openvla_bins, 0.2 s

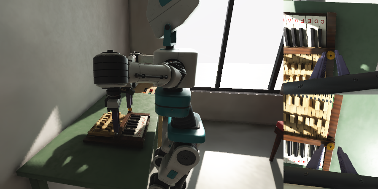R -79 65 1026, 1 94 34, 15 -34 93, 44. L -126 168 777, 1 94 34, 0 34 -94, 27. Base. Camera 525, -1 -94 -34

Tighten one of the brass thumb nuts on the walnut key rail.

128 136 131 128 128 128 87 128 133 130 130 128 128 33 128 128 128
